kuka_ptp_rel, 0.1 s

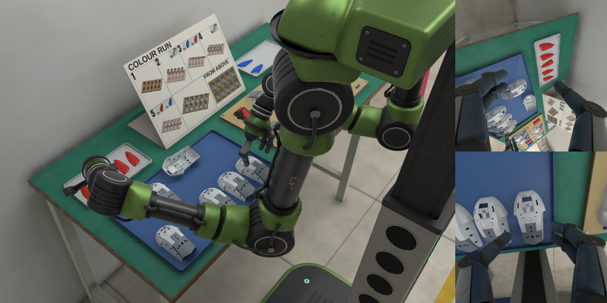R joints -20 -12 118 36 -88 118, 365 -48 73, -1 -1 -100, -5 -100 1, 64, tips 0 -41 145, 12 39 147, -12 40 146. L joints 38 0 113 59 -73 129, 530 372 182, 43 -25 -87, 83 -27 49, 75, tips 0 47 145, 12 -46 147, -12 -46 146. Torso joints 680. Base. Camera -189 753 1050, 45 -55 -70, -77 -64 0

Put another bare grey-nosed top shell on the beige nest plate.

R: PTP_REL {A1 0.00, A2 -0.36, A3 -1.08, A4 0.14, A5 1.34, A6 -0.94}
R: GRIP(64.1)
L: GRIP(76.0)
